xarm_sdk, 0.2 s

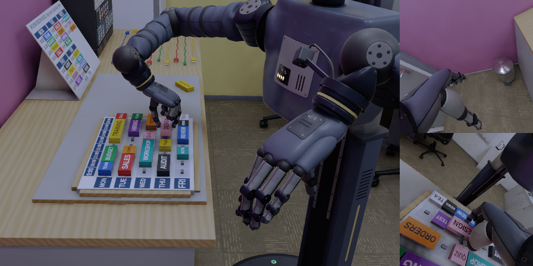R 307 -299 71, 0 -1 -100, -89 45 0, 15, tips 15 26 124, 15 68 126, 7 45 62, -10 43 56, -22 41 51. L 440 360 276, 0 0 -100, -100 0 0, 96, tips 15 12 123, 21 -106 124, 4 -106 125, -13 -107 122, -28 -104 102. Base. Camera 790 743 638, -44 -77 -46, -88 48 3
right.set_servo_cartesian([306.8, -298.6, 71.2, -179.9, -0.6, -116.9])
right.set_gripper_position(136)
right.move_thumb(14.9, 25.9, 124.2)
right.move_index(15.4, 67.6, 125.6)
right.move_middle(6.6, 44.9, 62.3)
right.move_ring(-9.8, 43.3, 55.8)
right.move_little(-21.6, 41.3, 51.0)
left.set_servo_cartesian([440.2, 360.2, 276.0, 179.9, 0.0, -90.0])
left.set_gripper_position(850)
left.move_thumb(15.1, 12.0, 123.1)
left.move_index(21.1, -105.7, 124.2)
left.move_middle(4.0, -106.2, 125.3)
left.move_ring(-12.5, -106.9, 121.5)
left.move_little(-28.1, -104.4, 102.2)
base.move(0.0, 0.0, 0.0)

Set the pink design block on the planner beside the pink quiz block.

right.set_servo_cartesian([306.4, -296.1, 70.6, -180.2, 0.1, -117.4])
right.set_gripper_position(2)
right.move_thumb(15.8, 38.7, 120.3)
right.move_index(17.2, 53.7, 122.2)
right.move_middle(6.6, 44.9, 62.2)
right.move_ring(-9.9, 43.6, 55.5)
right.move_little(-21.2, 41.3, 51.0)
left.set_servo_cartesian([439.9, 359.9, 276.4, 179.9, 0.0, -89.9])
base.move(0.1, 0.0, 0.0)
